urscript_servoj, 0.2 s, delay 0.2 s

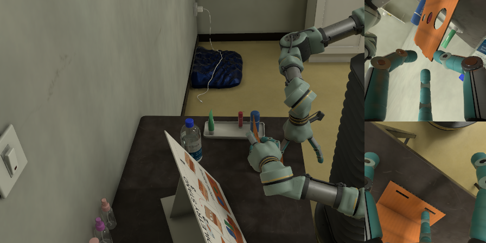R joints 74 -3 -92 86 -142 116 141, 411 80 24, -6 -12 -99, -1 99 -12, 142, tips 0 -82 147, 71 41 147, -71 41 146. L joints 43 42 -37 78 -79 80 54, 554 158 141, 12 -96 -25, 42 28 -86, 31, tips 0 23 146, 20 -11 146, -20 -11 146. Torso joints 265. Base. Camera 680 1139 978, 8 -79 -60, -100 -4 -8
servoj([1.2902, -0.0437, -1.6039, 1.5069, -2.4749, 2.0289, 2.4525]) # right
rq_move(0) # right
set_thumb([0.000, -0.082, 0.147]) # right
set_index([0.071, 0.041, 0.147]) # right
set_middle([-0.071, 0.041, 0.146]) # right
servoj([0.7419, 0.7265, -0.6454, 1.3662, -1.3714, 1.4038, 0.9475]) # left
rq_move(200) # left
set_thumb([0.000, 0.023, 0.146]) # left
set_index([0.020, -0.011, 0.146]) # left
set_middle([-0.020, -0.011, 0.146]) # left
set_torso([0.265])
set_base([0.000, 0.000, 0.0000])

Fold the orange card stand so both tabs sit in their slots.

servoj([1.2872, -0.0550, -1.6128, 1.4719, -2.4568, 2.0355, 2.4265]) # right
set_middle([-0.067, 0.039, 0.149]) # right
servoj([0.8500, 0.6358, -0.7613, 1.0122, -1.3825, 1.5404, 1.0768]) # left
rq_move(198) # left
set_thumb([0.000, 0.024, 0.146]) # left
set_index([0.020, -0.012, 0.146]) # left
set_middle([-0.021, -0.012, 0.146]) # left
set_base([0.000, 0.000, 0.0001])
